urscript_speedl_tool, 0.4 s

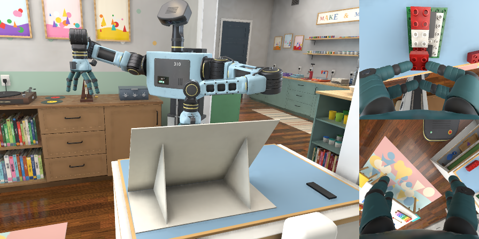R -419 187 1089, 0 100 0, 91 0 -41, 112, tips 19 -66 131, 19 66 131, -19 66 131, -19 -66 131. L 51 368 962, 0 100 0, -100 0 -6, 20, tips 19 18 109, 19 -18 109, -19 -9 105, -19 8 105. Base. Camera 460, 1 27 96, 100 -3 0

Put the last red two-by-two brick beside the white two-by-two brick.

speedl(in_tool([0.000, 0.000, 0.000, 0.00, 0.00, 0.00]), a=5) # right
rq_move(0) # right
set_thumb([0.000, 0.000, 0.000]) # right
set_index([0.000, 0.000, 0.000]) # right
set_middle([0.000, 0.000, 0.000]) # right
set_ring([0.000, 0.000, 0.000]) # right
speedl(in_tool([0.002, 0.001, 0.039, 0.00, 0.00, 0.00]), a=5) # left
rq_move(244) # left
set_thumb([0.000, 0.000, 0.000]) # left
set_index([0.000, 0.000, 0.000]) # left
set_middle([0.000, 0.000, 0.000]) # left
set_ring([0.000, 0.000, 0.000]) # left
set_base([0.000, 0.000, 0.000])
